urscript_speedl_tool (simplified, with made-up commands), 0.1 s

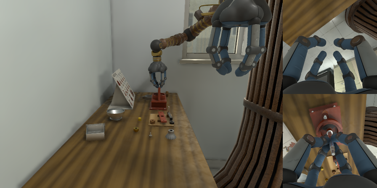R 124 268 1311, 8 100 4, 47 0 -88, 4, tips 0 -12 177, 18 -2 179, 1 12 178, -7 1 175. L 247 53 499, 0 100 0, -9 0 100, 36, tips 0 28 179, 27 0 179, 0 -27 179, -27 0 179. Base. Camera 420, 0 24 97, 100 0 0

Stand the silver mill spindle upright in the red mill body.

right: speedl(in_tool([0.008, 0.007, 0.000, 0.00, 0.00, 0.00]), a=5)
right: rq_move(250)
right: set_thumb([0.000, -0.030, 0.010])
right: set_index([0.061, 0.000, 0.020])
right: set_middle([-0.001, 0.030, 0.010])
right: set_ring([-0.030, -0.001, 0.010])
left: speedl(in_tool([0.000, 0.000, 0.000, 0.00, 0.00, 0.00]), a=5)
left: rq_move(209)
left: set_thumb([0.000, 0.000, 0.000])
left: set_index([0.000, 0.000, 0.000])
left: set_middle([0.000, 0.000, 0.000])
left: set_ring([0.000, 0.000, 0.000])
set_base([0.000, 0.000, 0.00])
